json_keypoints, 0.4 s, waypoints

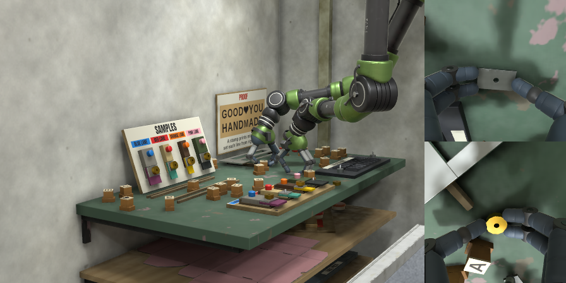R 571 -43 2, -3 -5 -100, -50 -87 6, 18, tips 0 -19 129, 12 17 131, -12 17 131. L 422 12 1, 0 -1 -100, 99 -12 0, 40, tips 0 29 129, 12 -28 131, -12 -28 131. Base. Camera -493 1823 435, 56 -81 -16, -82 -57 -1
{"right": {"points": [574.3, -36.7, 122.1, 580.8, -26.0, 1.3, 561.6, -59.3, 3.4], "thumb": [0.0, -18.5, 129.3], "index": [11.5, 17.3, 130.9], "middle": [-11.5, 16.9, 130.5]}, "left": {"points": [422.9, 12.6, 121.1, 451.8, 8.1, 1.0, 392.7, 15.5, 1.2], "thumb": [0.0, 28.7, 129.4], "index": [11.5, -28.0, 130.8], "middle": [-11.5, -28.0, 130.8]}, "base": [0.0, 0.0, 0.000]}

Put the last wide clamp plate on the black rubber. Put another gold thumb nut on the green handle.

{"right": {"points": [575.2, -38.0, 142.4, 577.1, -33.2, 22.0, 566.1, -52.8, 23.1], "thumb": [0.0, -13.8, 126.5], "index": [11.5, 13.6, 129.1], "middle": [-11.5, 14.5, 128.8]}, "left": {"points": [422.8, 12.0, 120.8, 448.1, 8.8, 0.5, 394.8, 15.4, 1.1], "thumb": [0.0, 24.8, 128.1], "index": [11.5, -24.9, 129.7], "middle": [-11.5, -26.1, 129.9]}, "base": [-0.1, 0.7, 0.000]}
